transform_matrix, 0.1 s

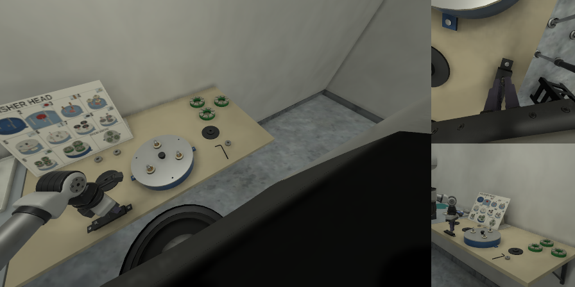R 524 223 49, 0 0 -100, -84 -55 0, 8. Base. Camera 236 -35 603, 54 -29 -79, -47 -88 0
matrix: 0.546 -0.838 0.002 0.524 -0.838 -0.546 -0.001 0.223 0.002 -0.001 -1.000 0.049; gripper: 0.008
base: 0.000 0.000 0.000

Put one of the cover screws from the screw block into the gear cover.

matrix: 0.729 -0.684 0.003 0.525 -0.684 -0.729 0.000 0.202 0.002 -0.002 -1.000 0.072; gripper: 0.000
